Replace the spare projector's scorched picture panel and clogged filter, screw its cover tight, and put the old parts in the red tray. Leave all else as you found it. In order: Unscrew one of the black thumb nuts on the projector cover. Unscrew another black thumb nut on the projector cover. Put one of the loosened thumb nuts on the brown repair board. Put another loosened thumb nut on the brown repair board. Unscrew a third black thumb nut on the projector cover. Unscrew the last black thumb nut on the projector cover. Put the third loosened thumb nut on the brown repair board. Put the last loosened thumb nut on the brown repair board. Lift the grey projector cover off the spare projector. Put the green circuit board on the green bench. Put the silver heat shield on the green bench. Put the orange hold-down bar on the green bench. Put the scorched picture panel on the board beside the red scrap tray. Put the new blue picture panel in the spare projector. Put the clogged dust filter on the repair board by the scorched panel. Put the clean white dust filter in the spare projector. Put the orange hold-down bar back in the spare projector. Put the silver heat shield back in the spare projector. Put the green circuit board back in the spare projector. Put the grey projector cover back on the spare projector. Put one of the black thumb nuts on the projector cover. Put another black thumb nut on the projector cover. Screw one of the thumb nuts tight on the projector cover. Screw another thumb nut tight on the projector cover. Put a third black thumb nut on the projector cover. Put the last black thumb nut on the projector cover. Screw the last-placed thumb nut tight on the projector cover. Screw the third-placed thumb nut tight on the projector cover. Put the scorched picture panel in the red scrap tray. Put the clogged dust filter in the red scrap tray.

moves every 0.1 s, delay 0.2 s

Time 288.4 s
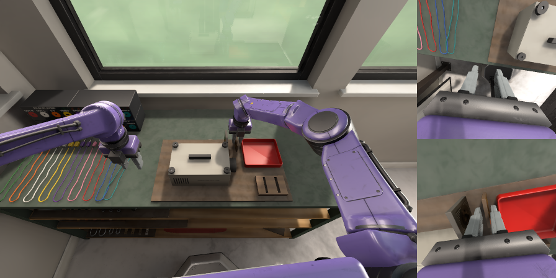C552 R532673379500600500600500501022e566579312 L436633322500600500600500499038e375565265 E494552

R500500500500500500486
hold
hold
hold
R500497499
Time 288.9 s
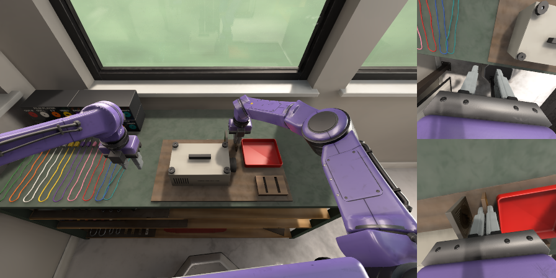C552 R532673379500600500600500501007e566579312 L436633322500600500600500499038e375565265 E494552

R500491499500500500497
R501481499500500502500
R502469499500500507500
R505467496500500512500
R508475493500500517500
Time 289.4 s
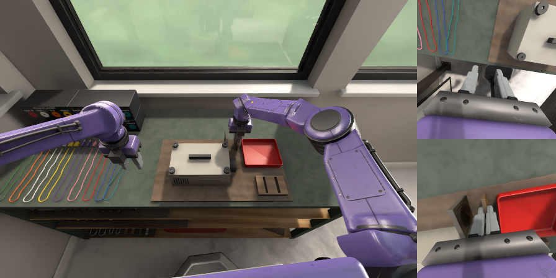C552 R532670378499600500600501501007e570576312 L436633322500600500600500499038e375565265 E494552

R511488488499500521500
R513497487499500522500
R514502485500500522500
R514504485500500522500
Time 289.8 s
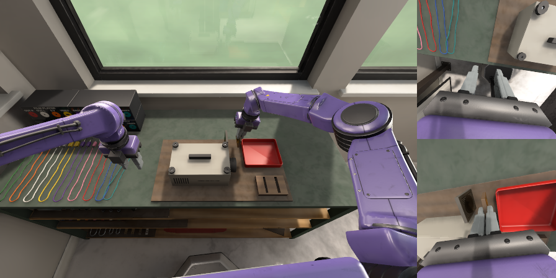C552 R535662376479598500598521501007e585573308 L436633322501600500600499499038e375565265 E494552

R515503484500500522500
R516503484500500522500
R517503484500500522500
R517503484500500522500
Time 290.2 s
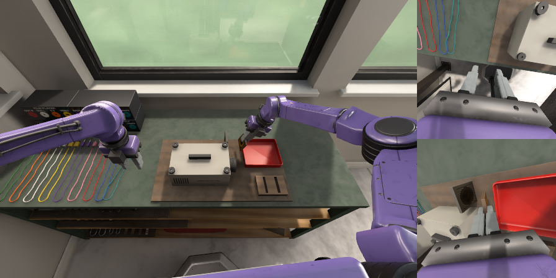C552 R540663371454589500589546501007e599579301 L436633322501600500600499499038e375565265 E494552

R516503485500500521500
R515502485500500519500
R512501488500500516500
R509501491500500512500
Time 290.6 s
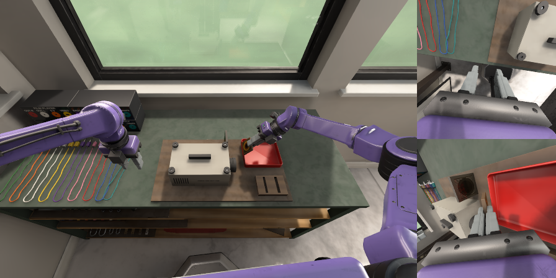C552 R545664365433574500574567501007e607586294 L435633322500600500600500499038e375565265 E494552

R505500495500500508500
hold
R501500499
hold
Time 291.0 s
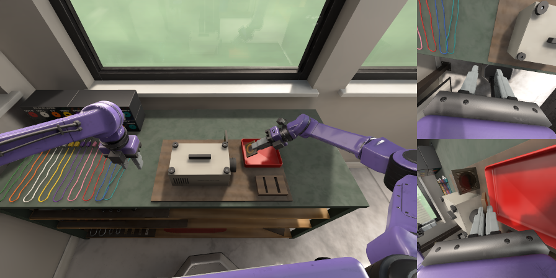C552 R548664363424564500564576501007e609589291 L435633322500600500600500499038e375565265 E494552

hold
hold
R500506500
R500513500
R500520500
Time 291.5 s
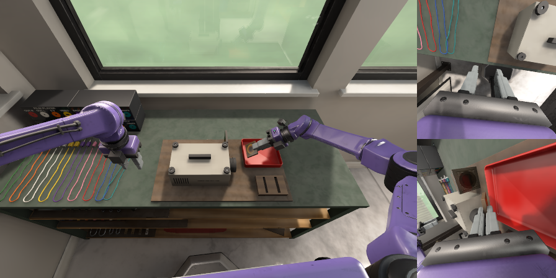C552 R549664362423564500564577501007e609589291 L436633322500600500600500499038e375565265 E494552

R500522500
R500521500
R500518500
hold
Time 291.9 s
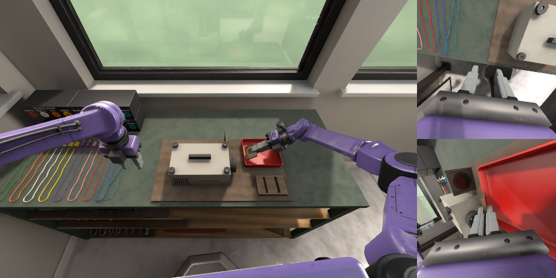C552 R549671362423564500564577501007e607593292 L436633322500600500600500499038e375565265 E494552

R500506500
hold
hold
hold
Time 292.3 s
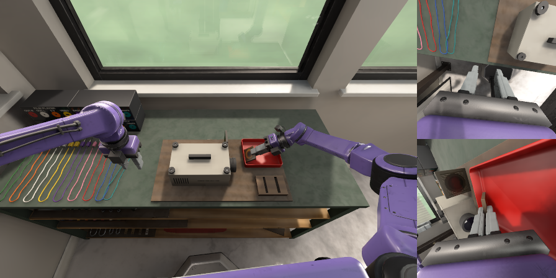C552 R549675362423564500564577501007e606595293 L436633322500600500600500499038e375565265 E494552

R500499500500500500511
hold
hold
R500500499
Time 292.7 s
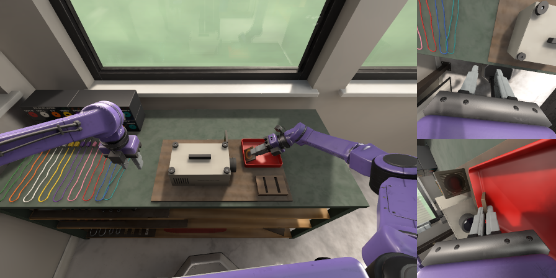C552 R549675363423564500564577501018e606595293 L436633322500600500600500499038e375565265 E494552

hold
R505502500
R510503500
R515503500
R517499500
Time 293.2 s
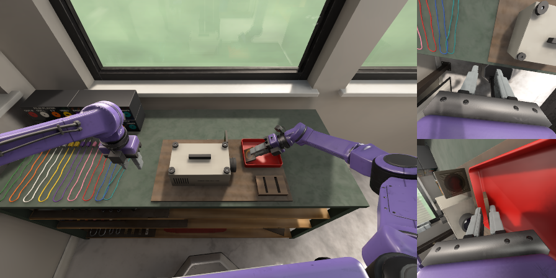C552 R549675362423564500564577501018e606595293 L436633322500600500600500499038e375565265 E494552

R516488501
R511476502500500498500
R498468504500500492500
R486464506500500484500
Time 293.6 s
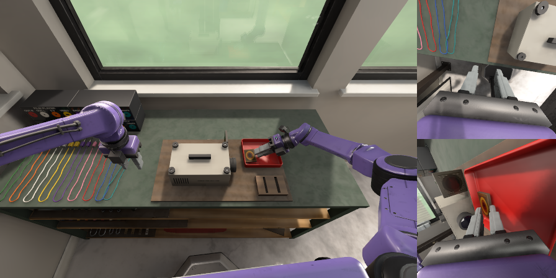C552 R555674363423564500564577501018e608593291 L436633322500600500600500499038e375565265 E494552

R475460509500500479500
R470458511500500477500e490456515
R467462513500500476500
R466468514500500476500
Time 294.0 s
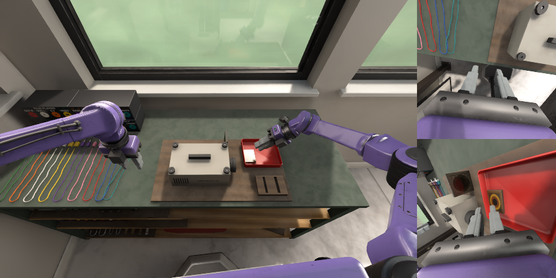C552 R550661365436577500577564501018e608581293 L435633322500600500600500499038e375565265 E494552

R465479515500500476500
R463488516500500476503
R462497517500500476500
R461502517500500476500
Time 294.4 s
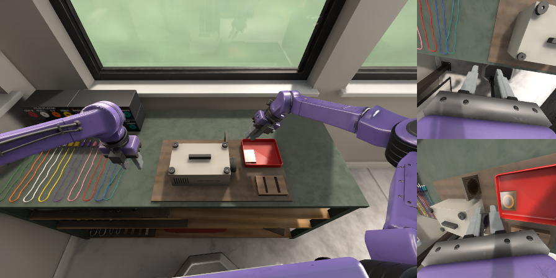C552 R538651370460592500592540501019e596569302 L436633322500600500600500499038e375565265 E494552

R463504517500500477500
R466503516500500479500
R474502512500500484500
R482501508501500490500
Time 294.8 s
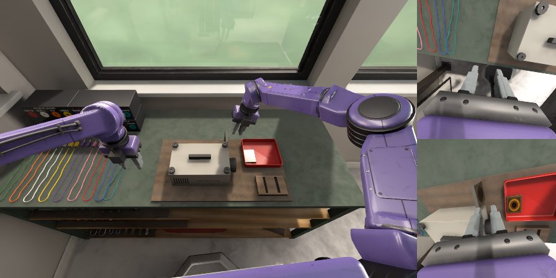C552 R526652376487599499599513501021e572567311 L436633322500600500600500499038e375565265 E494552

R491501504501500495500
R496501501
R499500500500500499500
R500500500
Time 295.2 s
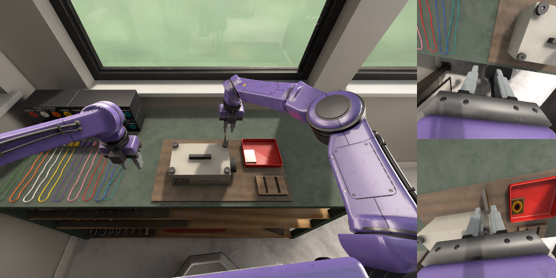C552 R520652378499600500600501501021e563568312 L436633322500600500600500499038e376565265 E494552

hold
hold
hold
hold
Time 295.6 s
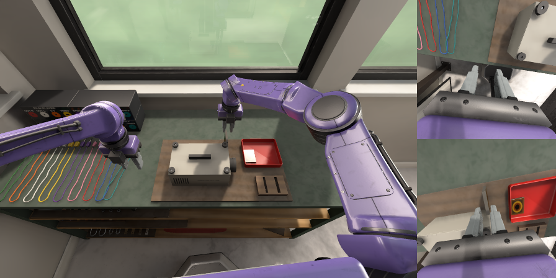C552 R519652378500600500600500501021e562568312 L436633322500600500600500499038e375565265 E494552

R500504500
R500509500
R499517500
R500523500500501500500
R500526500
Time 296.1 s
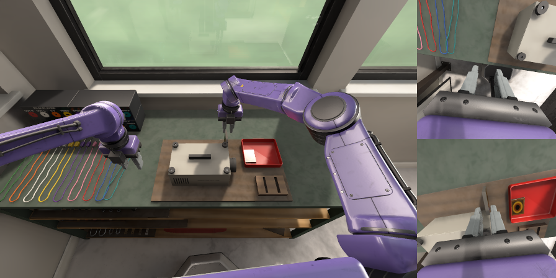C552 R519654379500600500600500501021e562570312 L436633322500600500600500499038e375565265 E494552

R500525501
R500521500
R500516500
R500510500
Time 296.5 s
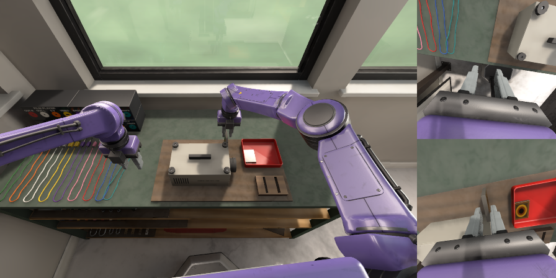C552 R519662379500600500600500500021e560576313 L436633322500600500600500499038e375565265 E494552

hold
hold
hold
R500499500500500500485
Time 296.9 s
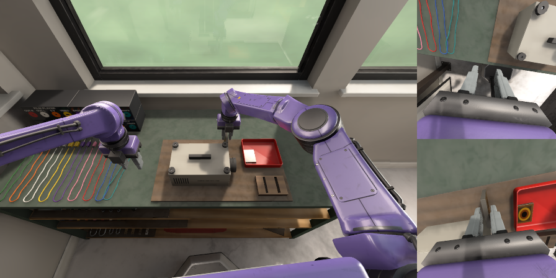C552 R519666379500600500600500500021e559577313 L436633322500600500600500499038e375565265 E494552

hold
hold
R500500499
R500499499500500500497
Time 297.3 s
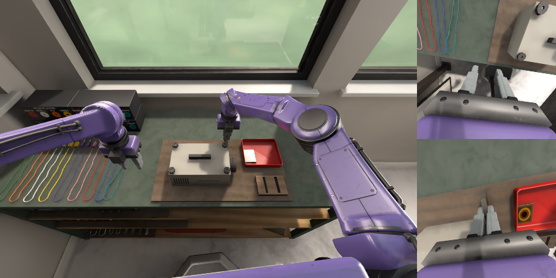C552 R519666379500600500600500500009e559577313 L436633322500600500600500499038e375565265 E494552

R500494500500500500497
R501487500
R503475499500499504500
R507467498500499509500
R515471496500499515500
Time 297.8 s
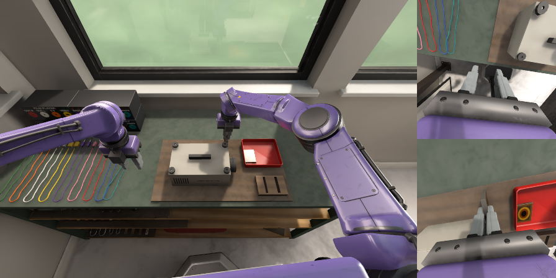C552 R519663378500600500600500500009e561575313 L436633322500600500600500499038e375565265 E494552

R524482492500500518500
R534495488500500521500
R542502486500500522500
R546506484500500522500
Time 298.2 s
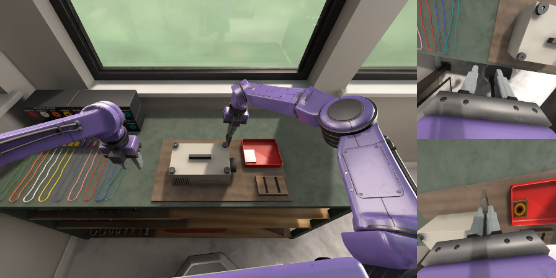C552 R525655377483599500599517501009e579570310 L436633322501600500600499499038e375565265 E494552

R548506483499500522500
R549506483499500522500
R549506484500500522500
R549506484500500522500
